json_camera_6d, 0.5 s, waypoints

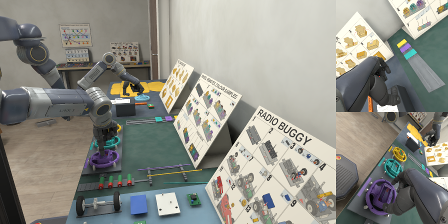R -236 128 837, 1 94 35, -16 -34 93, 36, tips 15 11 124, 15 82 126, 6 43 74, -10 40 66, -22 39 59. L -192 -87 1275, 2 94 34, -99 7 -15, 24, tips 16 -20 106, 16 -74 107, 6 -44 74, -10 -40 66, -22 -39 60. Base. Camera 473, -2 -94 -34
{"right": {"position": [-0.236, 0.128, 0.837], "rotation": [-0.987, 0.069, -0.148, -0.163, -0.339, 0.927], "gripper": 0.036, "thumb": [0.015, 0.011, 0.124], "index": [0.015, 0.082, 0.126], "middle": [0.006, 0.043, 0.074], "ring": [-0.010, 0.040, 0.066], "little": [-0.022, 0.039, 0.059]}, "left": {"position": [-0.192, -0.087, 1.275], "rotation": [0.163, 0.331, -0.930, -0.987, 0.070, -0.148], "gripper": 0.024, "thumb": [0.016, -0.020, 0.106], "index": [0.016, -0.074, 0.107], "middle": [0.006, -0.044, 0.074], "ring": [-0.010, -0.040, 0.066], "little": [-0.022, -0.039, 0.060]}, "base": [0.000, 0.000, 0.000]}

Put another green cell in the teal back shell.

{"right": {"position": [-0.216, 0.188, 0.717], "rotation": [-0.988, 0.065, -0.140, -0.154, -0.328, 0.932], "gripper": 0.037, "thumb": [0.015, 0.011, 0.124], "index": [0.015, 0.082, 0.126], "middle": [0.006, 0.043, 0.074], "ring": [-0.010, 0.040, 0.066], "little": [-0.021, 0.040, 0.059]}, "left": {"position": [-0.192, -0.087, 1.275], "rotation": [0.163, 0.330, -0.930, -0.987, 0.070, -0.148], "gripper": 0.024, "thumb": [0.016, -0.020, 0.106], "index": [0.016, -0.074, 0.107], "middle": [0.006, -0.044, 0.074], "ring": [-0.010, -0.040, 0.065], "little": [-0.022, -0.039, 0.060]}, "base": [0.000, 0.000, 0.000]}
